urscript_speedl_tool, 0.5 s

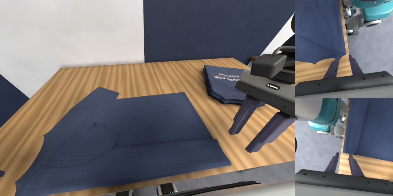R 252 258 107, 2 97 -23, -12 23 97, 40. L -367 296 12, 1 100 -8, 13 -8 -99, 40. Base. Head -8 45. Camera 408, 0 71 71, 100 0 0

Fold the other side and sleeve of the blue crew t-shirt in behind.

speedl(in_tool([-0.001, 0.088, -0.014, -0.06, -0.01, 0.00]), a=5) # right
rq_move(175) # right
speedl(in_tool([-0.009, -0.057, 0.063, 0.14, 0.00, -0.02]), a=5) # left
rq_move(175) # left
set_base([0.000, 0.000, 0.000])
set_head([0.00, 0.00])
